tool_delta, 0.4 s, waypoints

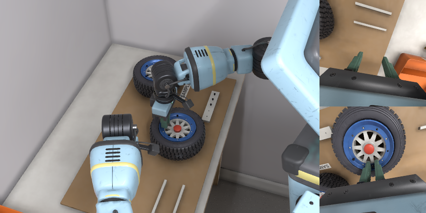R -19 987 835, -1 100 0, -34 -1 -94, 12. L -129 930 593, 0 100 -1, -33 -1 -94, 57. Base. Camera 1078, -3 74 68, 100 4 0

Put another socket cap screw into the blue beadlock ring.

R500500491500500500508 L500500500 B500500500
